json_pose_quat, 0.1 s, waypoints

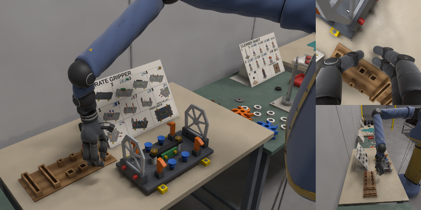R 789 -55 105, -12 -5 -99, -4 100 -5, 20, tips 0 -22 177, 15 21 178, -15 20 178. Base. Camera 273 826 919, 27 -82 -50, -95 -32 1
{"arm": {"position": [0.789, -0.055, 0.105], "rotation": [0.059, 0.019, -0.998, 0.025], "gripper": 0.020, "thumb": [0.000, -0.022, 0.177], "index": [0.015, 0.021, 0.178], "middle": [-0.015, 0.020, 0.178]}, "base": [0.000, 0.000, 0.000]}

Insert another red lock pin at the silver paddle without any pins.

{"arm": {"position": [0.816, -0.080, 0.110], "rotation": [-0.034, -0.085, -0.995, -0.027], "middle": [-0.015, 0.021, 0.179]}}
